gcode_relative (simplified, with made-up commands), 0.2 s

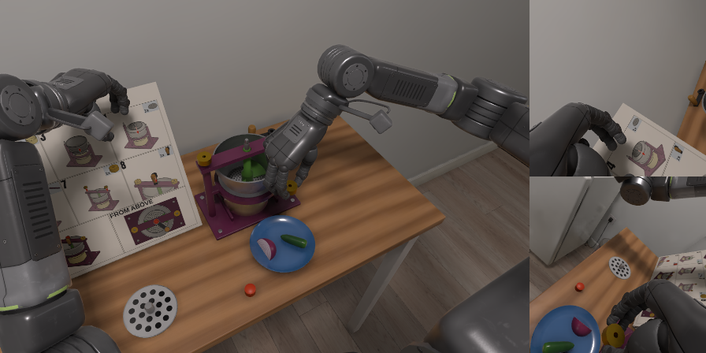R 414 46 168, 0 0 -100, -14 99 0, 20, tips 15 28 124, 24 63 125, 7 63 125, -10 42 56, -22 42 51. L 595 289 281, 31 -20 -93, -70 61 -36, 36, tips 15 -21 124, 23 -72 125, 6 -72 125, -10 -40 66, -21 -39 59. Base. Camera 73 301 666, 57 -34 -75, -48 -87 2

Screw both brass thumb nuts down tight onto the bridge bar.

T1 G91 G1 X30.0 Y-15.5 Z12.8 A0.1 B0.1 C-0.2 S5.1
T2 G91 G1 X-5.8 Y-7.8 Z-2.5 A0.2 B2.1 C5.3 S35.9
